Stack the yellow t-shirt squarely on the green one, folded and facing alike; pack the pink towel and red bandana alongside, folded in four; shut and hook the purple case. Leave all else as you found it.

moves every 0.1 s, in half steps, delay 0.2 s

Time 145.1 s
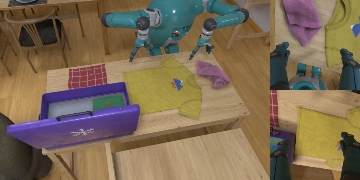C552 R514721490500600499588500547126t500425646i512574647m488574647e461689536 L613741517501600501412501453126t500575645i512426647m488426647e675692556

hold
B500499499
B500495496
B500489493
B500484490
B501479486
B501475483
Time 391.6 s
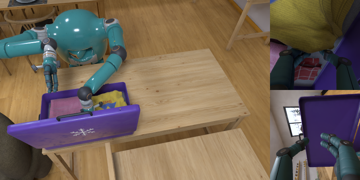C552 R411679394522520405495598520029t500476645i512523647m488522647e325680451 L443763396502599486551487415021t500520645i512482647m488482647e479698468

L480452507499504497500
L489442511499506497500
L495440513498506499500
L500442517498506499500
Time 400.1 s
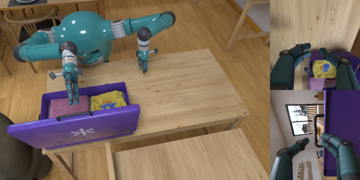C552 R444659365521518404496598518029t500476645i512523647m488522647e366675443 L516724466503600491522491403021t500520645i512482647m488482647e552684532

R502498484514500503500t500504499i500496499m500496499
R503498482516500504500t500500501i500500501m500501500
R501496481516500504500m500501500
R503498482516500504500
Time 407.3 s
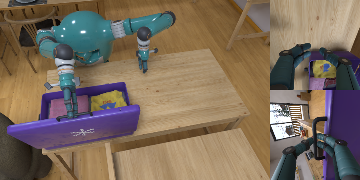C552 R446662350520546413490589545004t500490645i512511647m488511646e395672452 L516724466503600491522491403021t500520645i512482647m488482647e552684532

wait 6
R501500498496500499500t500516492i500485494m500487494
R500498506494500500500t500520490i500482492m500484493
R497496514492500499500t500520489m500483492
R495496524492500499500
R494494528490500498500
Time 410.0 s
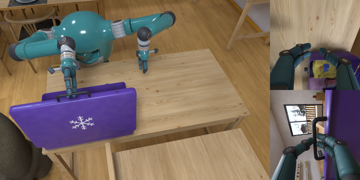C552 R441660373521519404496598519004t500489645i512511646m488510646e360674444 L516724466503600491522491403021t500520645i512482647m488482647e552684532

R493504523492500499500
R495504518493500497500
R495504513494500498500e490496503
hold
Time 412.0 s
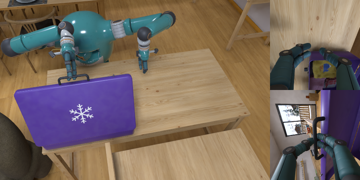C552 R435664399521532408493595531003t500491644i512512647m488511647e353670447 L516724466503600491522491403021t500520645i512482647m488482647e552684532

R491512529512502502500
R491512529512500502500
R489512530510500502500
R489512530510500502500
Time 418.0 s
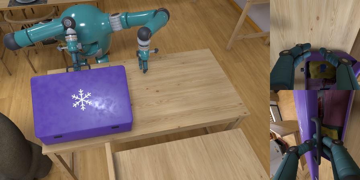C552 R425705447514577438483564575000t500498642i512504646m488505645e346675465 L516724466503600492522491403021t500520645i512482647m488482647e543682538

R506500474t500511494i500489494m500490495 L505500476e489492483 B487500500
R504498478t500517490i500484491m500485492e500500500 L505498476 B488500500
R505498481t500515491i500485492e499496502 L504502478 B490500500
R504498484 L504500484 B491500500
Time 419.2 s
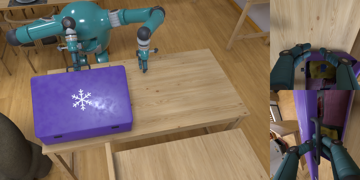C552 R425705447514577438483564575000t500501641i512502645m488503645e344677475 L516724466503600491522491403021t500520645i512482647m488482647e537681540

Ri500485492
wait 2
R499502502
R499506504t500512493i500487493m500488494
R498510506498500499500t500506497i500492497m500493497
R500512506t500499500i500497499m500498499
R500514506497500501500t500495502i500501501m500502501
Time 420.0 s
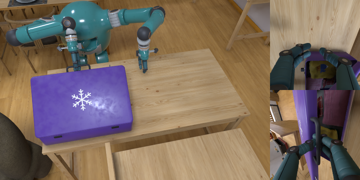C552 R424706448514577438483564575000t500501642i512502645m488503645e344677475 L516724466503600491522491403021t500520645i512482647m488482647e537681541

R498514506497500501500
R497514507498500499500t500497501
R498514506498500499500
R499512504498500499500t500505497i500493496m500494497
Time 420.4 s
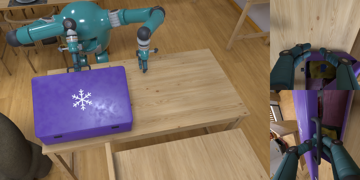C552 R424709449514576436483565574000t500498643i512504647m488505646e344678475 L516724466503600491522491403021t500520645i512482647m488482647e537681541

R499508502498500499500t500513493i500487493m500488494
Rt500517490i500484491m500485492
hold
R500500500t500514492
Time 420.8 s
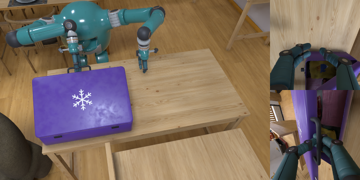C552 R424711450515575435484567573000t500499642i512503646m488504645e343679474 L516724466503600491522491403021t500520645i512482647m488482647e537681541

Rt500514492i500485492m500486493
Le501490503
R499506502498500499500
R499512504t500511493i500487493m500488494
R499522508497500501500t500505497i500492497m500493497
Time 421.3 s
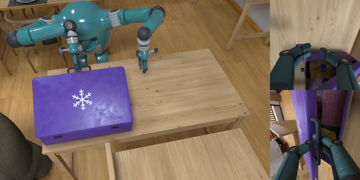C552 R424711450515575435484567573000t500501641i512502645m488503645e343679474 L516724466503600491522491403021t500520645i512482647m488482647e537680541

R498526510496500500500t500499500i500497499m500498499
R498530510494500500500t500494502i500501501m500502501
R496530509494500498500
R497530507494500498500i500501500
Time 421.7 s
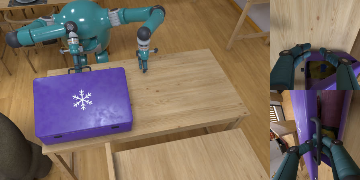C552 R424715452515573433484568571000t500500642i512503646m488503646e343680474 L516724466503600491522491403021t500520645i512482647m488482647e537680541

R497530507m500501500
R498530506496500500500t500505498i500494497m500495497
R498530506494500500500t500512493i500487493m500488493
R498530506494500498500t500516491i500484492m500485492
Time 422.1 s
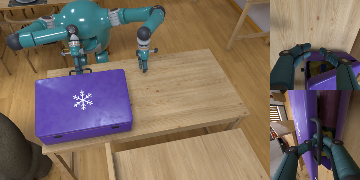C552 R423721454516570430485571568000t500498642i512505646m488505646e343683472 L516724466503600491522491403021t500520645i512482647m488482647e537680541

R499532504496500499500i500484492
R499532504496500500500
R499530502494500500500t500510495i500487494m500489495
R499530502494500498500t500507497i500490496m500491496e503510497
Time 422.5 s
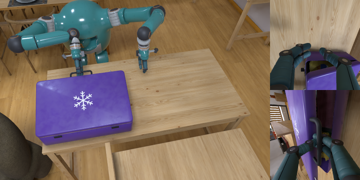C552 R423728456516567428485574566000t500502641i512503645m488503645e343686471 L516724466503600491522491403021t500520645i512482647m488482647e537680541

R499530502494500498500t500503499i500493497m500494497
R500524500t500501499i500495498m500496498
R501518498498500499500t500496502i500499500m500501500
R501510498t500495502i500500501
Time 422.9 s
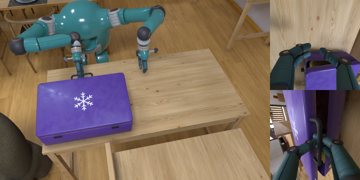C552 R422734457517564425486577563000t500501642i512503645m488504645e345689470 L516724466503600491522491403021t500520645i512482647m488482647e537680541

Rm500501500
Rt500496502i500499500
Rt500504498i500493496m500494497
Rt500508496i500489495m500490496
R501502496t500508496m500490496
R501504496497500501500t500505498i500491496m500492497
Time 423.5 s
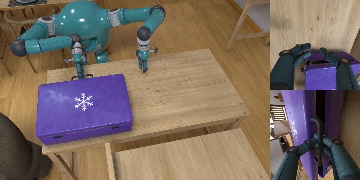C552 R422737457517563425486577562000t500499642i512505646m488505646e345691470 L516724466503600491522491403021t500520645i512482647m488482647e537680541

R501506496t500501500i500494498m500496498
R500510496496498499500t500498502i500496499m500498499
R500510496
R501512496498500499500
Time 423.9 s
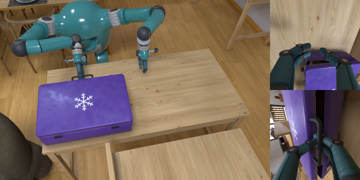C552 R422738457516563424486578561000t500501642i512504646m488504646e346691470 L516724466503600491522491403021t500520645i512482647m488482647e537680541

R501512498497500501500
R501512498t500501500i500495498m500496499
R501510498498500499500i500494497m500495498
R501510498498500499500t500502499
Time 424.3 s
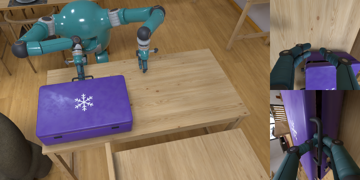C552 R422740457517561423486579560000t500500642i512505646m488505646e346693469 L516724466503600491522491403021t500520645i512482647m488482647e537680541

R501512498498500499500i500493497m500494497
R501512498498500499500t500503498
R501510498498500499500t500504498i500492497m500493497
R501510498t500505498i500491496m500492496
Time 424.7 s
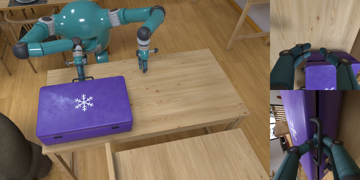C552 R422743458517560422486580559000t500500642i512504646m488505646e347695469 L516724466503600491522491403021t500520645i512482647m488482647e537680541

R501510498498500499500t500505498
R501510498t500506497i500490496m500491496
R501508498497500501500t500505497i500491496m500492496
R500508496t500501500i500495498m500496498
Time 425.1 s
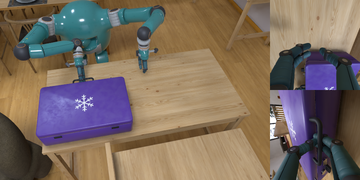C552 R422745458518559422487580558000t500501642i512504646m488504646e348697468 L516724466503600491522491403021t500520645i512482647m488482647e537680541

R500506496t500496502i500499500m500501500
Rt500496502i500500501
R501500498t500498500i500498499m500498499
Rt500499501
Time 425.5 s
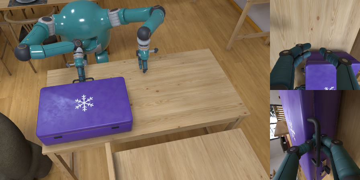C552 R422746458518558421487581557000t500500642i512503646m488505646e348698468 L516724466503600491522491403021t500520645i512482647m488482647e537680541

Rt500500501i500497499m500497499
Ri500497499
Rm500497499
hold
Ri500507499m500507499
Ri500508500m500509501
Ri500510501m500510502
Ri500512502m500513502
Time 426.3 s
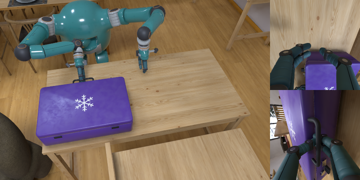C552 R422746458517558421487581557000t500500643i512504646m488506646e348698468 L516724466503600491522491403021t500520645i512482647m488482647e537680541

Ri500512502m500512502
Ri500512502m500512501
Ri500512501m500512501
Ri500512501m500512500
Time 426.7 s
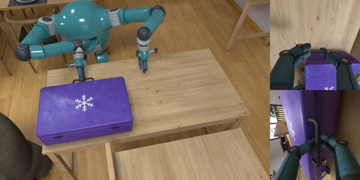C552 R422746458517559421487581557000t500501642i512517647m488519648e348698468 L516724466503600491522491403021t500520645i512482647m488482647e537680541

Ri500512500m500512500
Ri500512500m500511499
Ri500511499m500511499
Ri500511499m500511499
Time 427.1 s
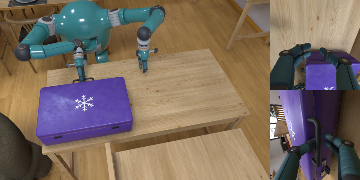C552 R422746458517559421487581557013t500501642i512531649m488533649e348698468 L516724466503600491522491403021t500520645i512482647m488482647e537680541

Ri500511499m500510499
R500498500i500509499m500507499
R499496504i500506499
R498492506
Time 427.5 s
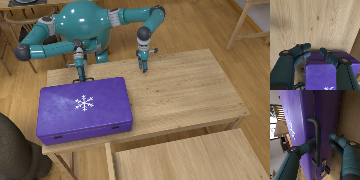C552 R422746458517559421487581557026t500501642i512544648m488546648e348698468 L516724466503600491522491403021t500520645i512482647m488482647e537680541

R500486504
R502480505
R506480507
R509484510
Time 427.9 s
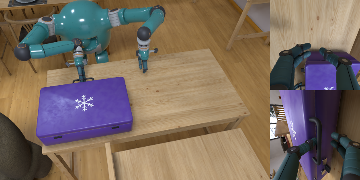C552 R422744458517559421486581557032t500500643i512549647m488549647e348697468 L516724466503600491522491403021t500520645i512482647m488482647e537680541

R510486512500498500500e514480503
R512488513e516474504
R514490514499498502500e522474504
R514494514e526476506
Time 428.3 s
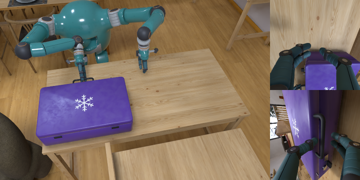C552 R424740460518559421486581557032t500500643i512549647m488549647e350694469 L516724466503600491522491403021t500520645i512482647m488482647e537680541

R513494516499498502500e523474507
R514494514e519476505
R511494511e517476506
R506498507e511486504
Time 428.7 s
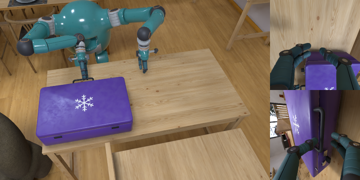C552 R427739463518558421485581556032t500500643i512549647m488549647e355688470 L516725466503600491522491403021t500520645i512482647m488482647e537680541

Re505490504
R500500500
hold
hold
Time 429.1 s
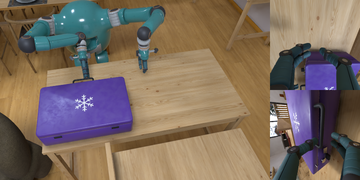C552 R428738465518558421484581556032t500500643i512549647m488549647e358685471 L516724466503600491522491403021t500520645i512482647m488482647e537680541

R508500507499496504500t500471503i500486500m500486500 L490500498
R517502517496492509500t500464503i500492500m500492500 L479502494502500501500
R528506528495486513500e546484509 L463502490504500501500
R534512534494482517500t500479499e556472515 L453504489504500501500
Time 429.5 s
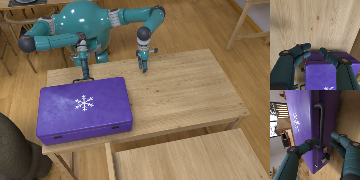C552 R429738466519558421483581556035t500494644i512547647m488547647e359684471 L515724466503600491522491403021t500520645i512482647m488482647e537680540

R537514533494482517500e561476519 L447504486504500501500
R536516529494484517500 L447506486
R532516523491482518500 L450506485501500503500
R529518520488480519500 L454506487503502503500
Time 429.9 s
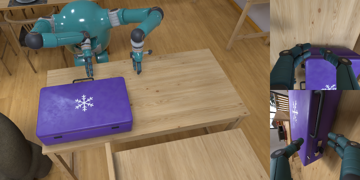C552 R435740472521557421468581549064t500460646i512541647m488541647e370680474 L506725464502600494522494403021t500520645i512482647m488482647e533679535

R528518517487480518500 L456506487
R526520516487480518500 L454508487502500501500
R524524516487480518500 L453510489
R524526516487480518500 L453510489502500501500
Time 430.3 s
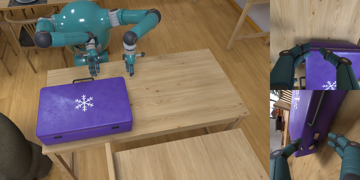C552 R442744477525553419451579537066t500458645i512541647m488541647e380681476 L496726461501600496522496402021t500520645i512482647m488482647e529679529

R525524514485480518500 L456510487
R525522514485480518500 L457510488502500501500
R527522514487480518500e539500521 L457510488502500501500e474494477
R527524513487480518500e540500524 L457510488502500501500
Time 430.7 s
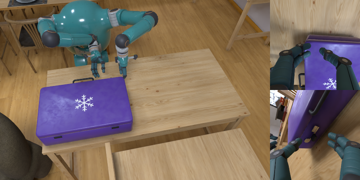C552 R447749480530548418436574520066t500458645i512541647m488541647e389682479 L486728458501600497522497402021t500520645i512482647m488482647e524679523

R529522509485480518500 L459510489502500501500
R531522508485480518500 L459512489
R533522504485480518500 L459512489502500501500
R532520501483482517500 L462512492
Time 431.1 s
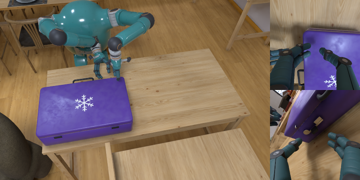C552 R453754482536543417425566502066t500458645i512541647m488541647e397683484 L477731455500600499522499402021t500520645i512482647m488482647e518678518

R525516501486484514500 L472510494
R519512501492488510500 L482508495
R511506500496494505500 L491504496
hold
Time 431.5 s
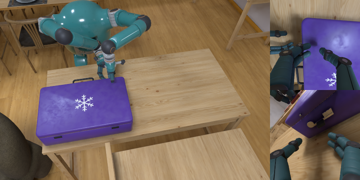C552 R460758483542538418418555484066t500458645i512541647m488541647e404684488 L469733454500600500522500402021t500520645i512482647m488482647e514679513

hold
hold
R501500496500502500500
R504502491500504500500 L500502500502500501500
R506504485500504500500 L500504500
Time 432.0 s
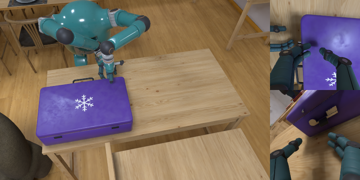C552 R461759483543538418417553481066t500458645i512541647m488541647e405684488 L468734453500600499522499402021t500520645i512482647m488482647e513679513

R508504479500506500500 L499506502
R509504478500508500500 L499504502
R508502479500508500500 L502504501
R508502479500506500500 L501504498
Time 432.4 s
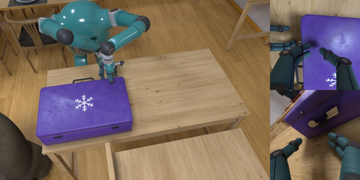C552 R463759480541538417417553484066t500458645i512541647m488541647e404685488 L468734453500600500522500402021t500520645i512482647m488482647e513680512

R507500477500506500500e501496503 L500506500
R507500477500506500500e500500500 L500506500
R508500479500506500500e499504497 L500504500
R506502483e499504497 L500504500
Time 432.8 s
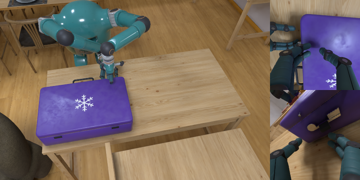C552 R464760475536538415416553488066t500458645i512541647m488541647e405686488 L468735453500600500522500402021t500520645i512482647m488482647e513680512

R502502488500504500500 L500504500
R501500492
R501500498
hold
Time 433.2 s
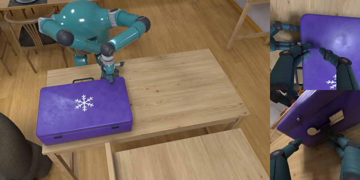C552 R465760471533538413416553491066t500458645i512541647m488541647e405687487 L468736453500600500522500402021t500520645i512482647m488482647e513681512

hold
L500502500
L500508500
L500514500
L500514500
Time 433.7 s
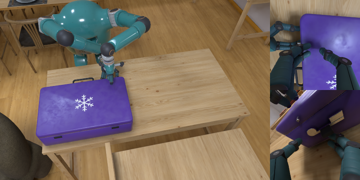C552 R465760471532538413416553491066t500458645i512541647m488541647e405687487 L468737453500600500522500402021t500520645i512482647m488482647e513681512

L500514500
L500516500
hold
L501518498
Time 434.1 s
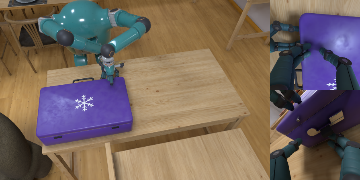C552 R465760471533538413416553491066t500458645i512541647m488541647e405687487 L468738453500600500522500402021t500520645i512482646m488482646e514682512

hold
Li500499501m500499501
L501516498
hold
Li500498501
hold
Lm500498501
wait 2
R501498498 Lt500500501i500498502
R503496497
R503494497
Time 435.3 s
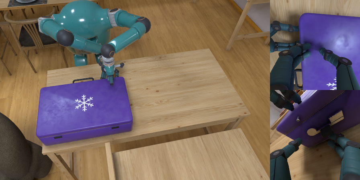C552 R465760471533538413416553491066t500458645i512541647m488541647e405687487 L468738453500600500522500402021t500520645i512482646m488482646e514682512

R503492497499498502500
R501492498497496507500 L500518500
R498494499496494511500
R496494500494494515500
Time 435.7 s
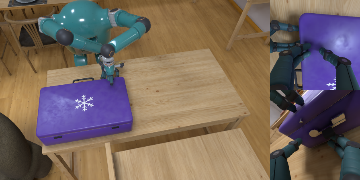C552 R466758471533538413415552490066t500458645i512541647m488541647e404686487 L468738453500600500522500402020t500519646i512482646m488481647e514682512

R496494500494494517500
R498494499494494517500i500499499
R498494499494494515500 Lt500501500i500498502m500498501
R497494501496494516500i500498499
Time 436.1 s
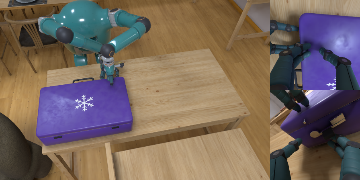C552 R465757471533537413411542484066t500458645i512542647m488541647e404683489 L468738453500600500522500402020t500519646i512482646m488482647e514682512

R499494502496494516500
R500492500494492517500i500498500e505480515 Li500497502
R500494500494492517500
R501494503494494515500
